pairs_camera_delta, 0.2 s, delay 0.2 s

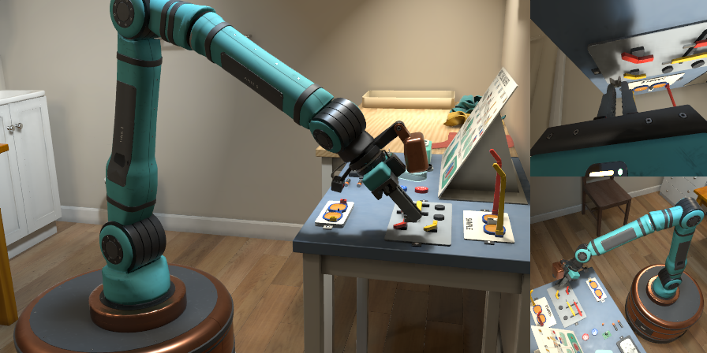R 286 70 1126, 66 75 5, 23 -27 93, 11. Camera 432, -3 -96 -27

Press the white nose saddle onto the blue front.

position x=-75 y=-22 z=+80 rotation rx=+0.0 ry=+2.0 rz=+0.5 grip=-11
